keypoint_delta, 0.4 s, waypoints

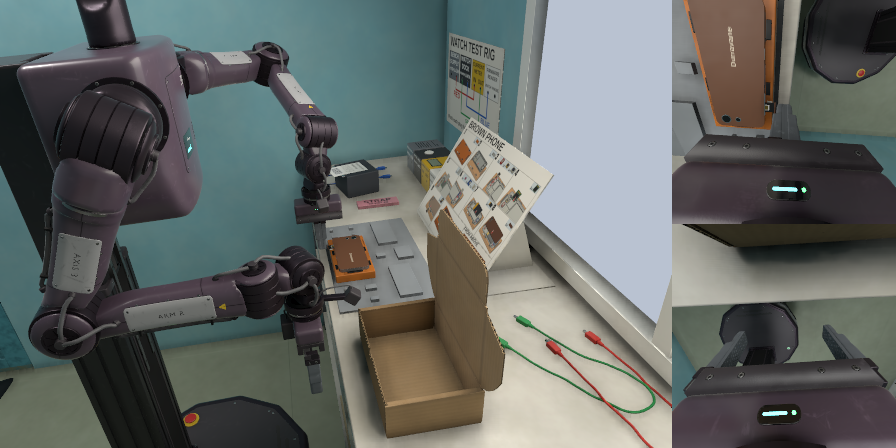R -97 642 663, 0 100 0, 17 0 -99, 110. L -84 593 1021, 0 100 0, -99 0 -12, 0. Base. Camera 1395, -4 47 88, 100 8 0

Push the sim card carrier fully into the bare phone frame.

R500500500500500500500500500 L510500501496501499505501500 B500500500
